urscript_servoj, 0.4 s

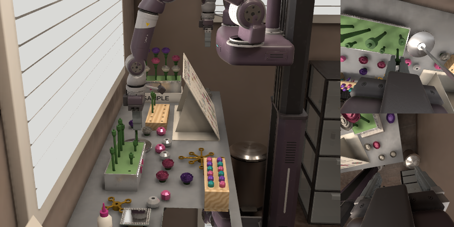R joints 72 27 28 103 0 23 -72, 174 -529 272, 0 0 -100, 0 -100 0, 94. L joints 14 49 36 80 1 16 -15, 436 279 137, -1 0 -100, 0 -100 0, 13. Torso joints 884. Base. Camera 236 1750 741, 5 -93 -35, -100 -6 0
servoj([1.2498, 0.4703, 0.4826, 1.7930, -0.0015, 0.3970, -1.2485]) # right
rq_move(0) # right
servoj([0.2406, 0.8560, 0.6208, 1.3919, 0.0141, 0.2787, -0.2547]) # left
rq_move(219) # left
set_torso([0.884])
set_base([0.000, 0.000, 0.0000])

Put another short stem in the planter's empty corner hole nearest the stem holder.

servoj([1.2508, 0.4702, 0.4827, 1.7932, -0.0008, 0.3967, -1.2500]) # right
servoj([0.2413, 0.8815, 0.6221, 1.3742, 0.0149, 0.2686, -0.2557]) # left
rq_move(255) # left
set_base([0.000, 0.000, 0.0001])
